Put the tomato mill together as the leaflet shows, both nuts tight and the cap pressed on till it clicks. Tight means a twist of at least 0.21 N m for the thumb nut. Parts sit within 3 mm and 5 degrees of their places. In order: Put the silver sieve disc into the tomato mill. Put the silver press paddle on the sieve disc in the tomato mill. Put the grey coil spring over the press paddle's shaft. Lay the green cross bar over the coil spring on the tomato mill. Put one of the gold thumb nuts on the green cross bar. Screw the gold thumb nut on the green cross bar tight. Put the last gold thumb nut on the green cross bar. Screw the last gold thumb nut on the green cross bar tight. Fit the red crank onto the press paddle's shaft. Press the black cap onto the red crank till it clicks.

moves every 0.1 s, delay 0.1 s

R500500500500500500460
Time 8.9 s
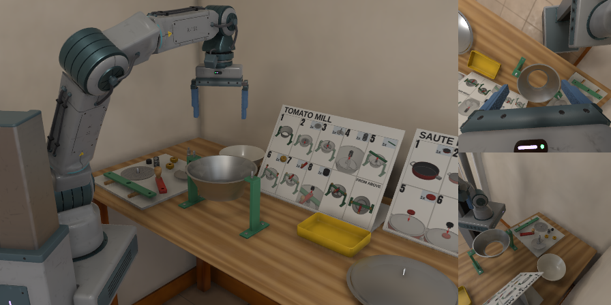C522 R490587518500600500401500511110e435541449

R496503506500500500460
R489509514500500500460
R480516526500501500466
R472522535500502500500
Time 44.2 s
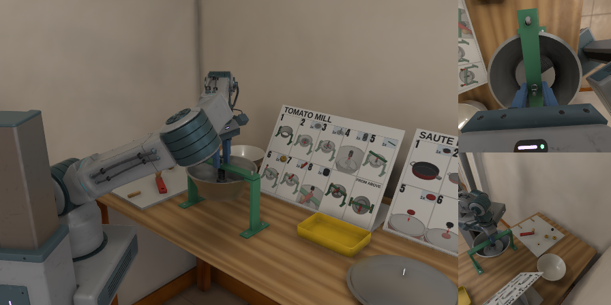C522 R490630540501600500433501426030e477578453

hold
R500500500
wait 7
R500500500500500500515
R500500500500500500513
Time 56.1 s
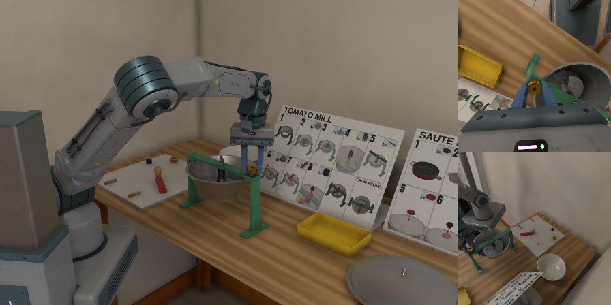C522 R511626522500600501403500526029e457553453

R499499498500561501500
R499499498500560501500
R499499499500560501500
R499498499500561500500
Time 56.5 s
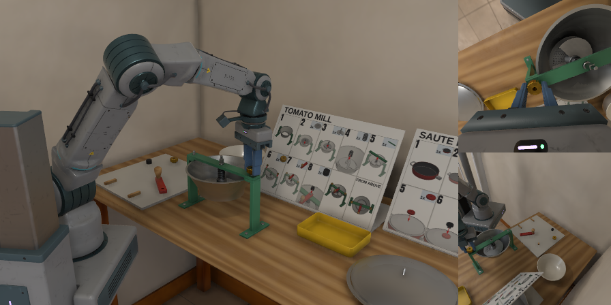C522 R511626522500600501459499591029e451545461

R499498499500561500500
R499498499500560501500
R499498499500560501500
R499498499500561500500
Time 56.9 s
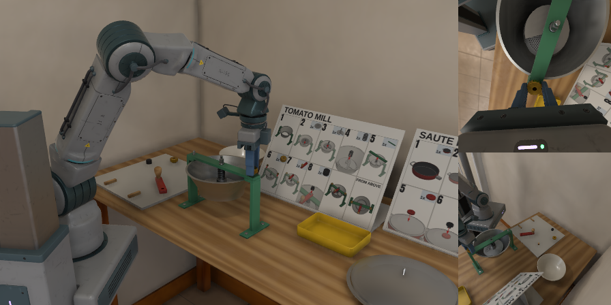C522 R511626521500600501546499589029e445539470

R499498499500561500500e493495510
R499498499500561500500e497498503
R499498499500560500500e499499500
R499498499500556500500
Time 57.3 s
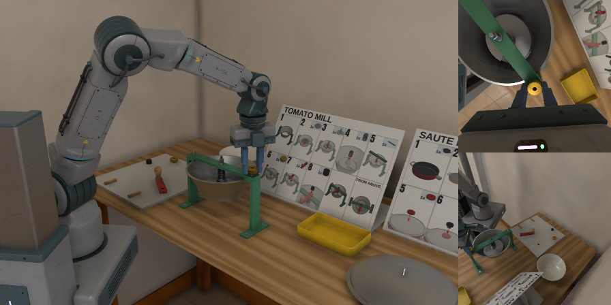C522 R511627521501600501598499520029e443537474

R499498499500536500500
R499498499500514500500
hold
hold
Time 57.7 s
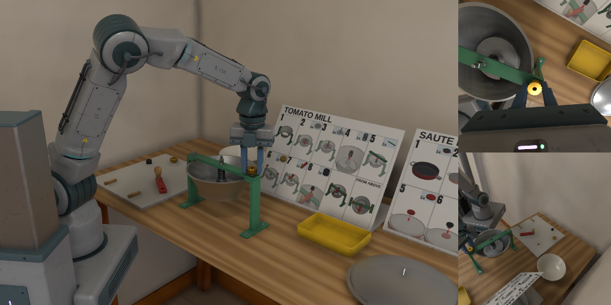C522 R511627521501600501597499476028e442536476

R499499500500500500500
hold
hold
hold
R500500500500500500500
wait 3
R500499500500500500514
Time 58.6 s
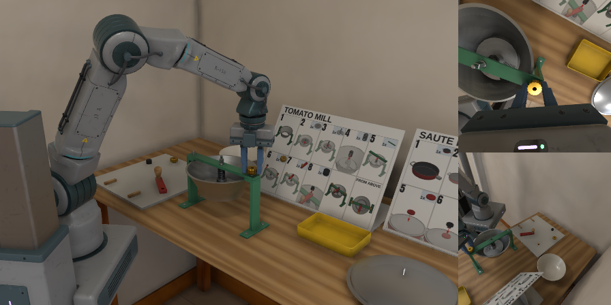C522 R511627521501600502597499475028e442536476

R500500500500500500508
hold
hold
hold
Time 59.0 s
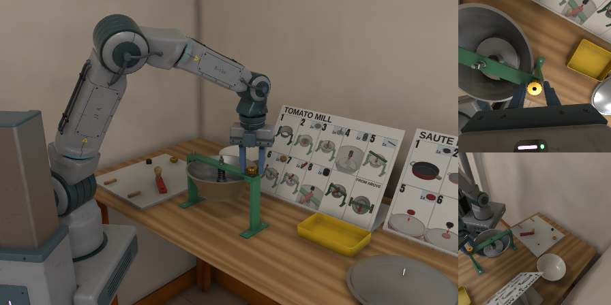C522 R511627521501600502597499475036e442536476

R499499500499483500500e505504489
R499499499499459500500
R500499498500444500500
R500499500500440500500
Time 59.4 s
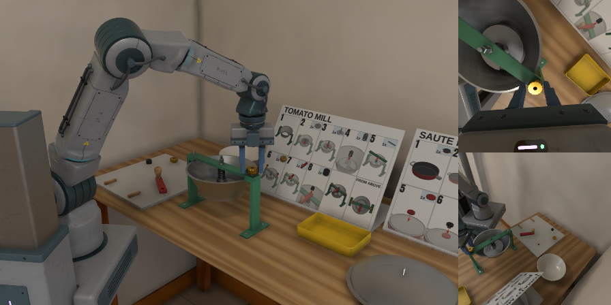C522 R511626521501600501599499514036e444538472

R500500500500439500500
R500501500500439500500
R500501500500440500500
R500500500499440500500
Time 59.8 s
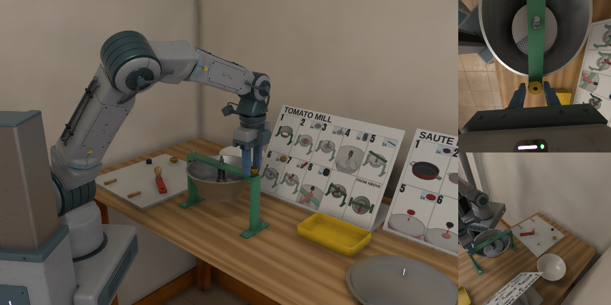C522 R511626521501600501551498586036e449543462

R500500500499440500500
R500500500500440500500
R500500500500439501500
R500501500500439500500
